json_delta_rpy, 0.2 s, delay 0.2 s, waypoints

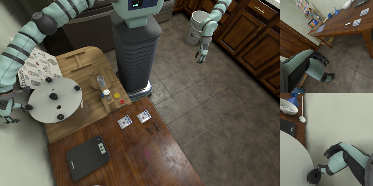R 432 -767 242, 0 1 -100, 78 -63 -1, 34, tips 16 19 103, 18 66 105, 3 67 105. L 412 288 222, 0 0 -100, -97 26 0, 32, tips 13 -17 104, 17 -61 105, 3 -62 105. Base. Camera 788 -346 868, -38 23 -90, 38 92 7

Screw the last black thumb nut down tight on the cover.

{"right": {"position": {"x": -22.7, "y": 10.8, "z": -0.7}, "rotation": {"roll": -0.2, "pitch": 0.0, "yaw": 0.1}, "grip": 0.51, "thumb": {"thumb_x": -6.7, "thumb_y": -7.7, "thumb_z": 0.7}, "index": {"index_x": 0.0, "index_y": 0.1, "index_z": 0.0}, "middle": {"middle_x": 0.0, "middle_y": -0.4, "middle_z": 0.0}}, "left": {"position": {"x": -1.7, "y": -0.9, "z": 1.0}, "rotation": {"roll": 0.0, "pitch": 0.1, "yaw": 0.0}, "grip": 0.41, "thumb": {"thumb_x": 0.0, "thumb_y": 0.3, "thumb_z": -0.7}, "index": {"index_x": 0.0, "index_y": 0.1, "index_z": 0.0}, "middle": {"middle_x": 0.0, "middle_y": -0.2, "middle_z": 0.0}}, "base": {"forward": 0.1, "left": 0.0, "turn_left": 0.0}}
